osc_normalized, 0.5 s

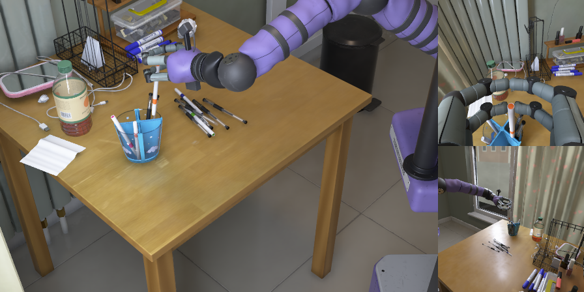R 46 765 257, 61 74 -28, 74 -66 -13, 0, tips 18 -8 130, 18 5 130, -18 10 130, -18 -11 130. Camera -1167 592 1049, 76 2 -65, 1 -100 -2

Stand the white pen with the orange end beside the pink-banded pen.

[-0.212, 0.449, -0.005, -0.209, -0.090, 0.469, 1.00, 0.000, 0.000, 0.000, 0.000, 0.000, 0.000, 0.000, 0.000, 0.000, 0.000, 0.000, 0.000]
